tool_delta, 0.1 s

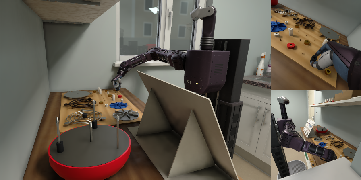R -129 331 1290, 17 93 -34, -90 0 -44, 6, tips 12 25 104, 13 50 105, 6 37 53, -8 34 48, -18 33 44. Base. Camera 375, 1 25 97, 100 -2 0

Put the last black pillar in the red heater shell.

R512507468496500510494t501511496i501489496m500500500r500500499l500500500
